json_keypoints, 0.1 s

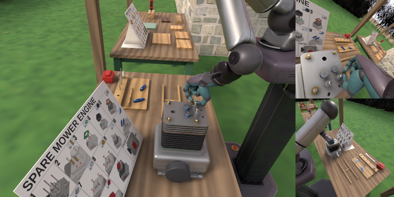R 392 241 220, 0 -1 -100, 61 -79 1, 1, tips 18 35 107, 18 58 109, 7 44 64, -10 41 58, -21 41 52. Base. Camera 532 787 628, 3 -81 -59, -100 -6 3
{"arm": {"points": [391.1, 241.5, 340.0, 385.1, 249.3, 219.9, 397.9, 232.5, 220.1], "thumb": [17.6, 34.8, 106.5], "index": [18.3, 58.1, 108.5], "middle": [6.7, 43.8, 64.4], "ring": [-9.5, 40.9, 58.3], "little": [-21.5, 41.0, 52.4]}, "base": [0.0, 0.0, 0.000]}

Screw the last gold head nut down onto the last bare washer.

{"arm": {"points": [390.9, 241.2, 339.2, 385.1, 248.5, 219.2, 398.9, 234.0, 219.3], "thumb": [18.0, 39.3, 104.0], "index": [19.3, 52.6, 106.0], "middle": [6.7, 44.8, 63.7], "ring": [-9.5, 41.0, 58.2], "little": [-21.2, 41.3, 51.7]}, "base": [0.0, 0.1, 0.000]}
